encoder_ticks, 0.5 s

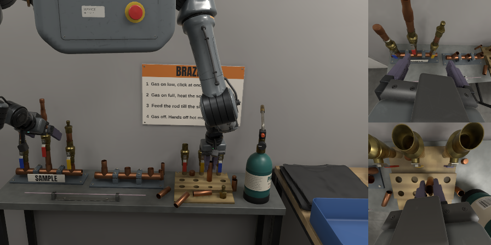R joints -28 4 31 93 -33 -50 17, 241 -441 851, 25 -5 -97, -19 -98 0, 21. L joints -29 29 -13 115 -17 -24 18, 375 172 1006, 67 -42 -62, -53 -85 0, 94. Torso joints 672. Base. Camera -934 153 1472, 88 -36 -32, -37 -93 3
1726,2099,2396,3110,1671,1480,2240,21,1721,2374,1903,3359,1855,1775,2249,94,672,0,0,2048

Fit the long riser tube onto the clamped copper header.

1705,2054,2377,3252,1644,1378,2292,0,1721,2374,1903,3359,1855,1775,2249,94,672,0,0,2048
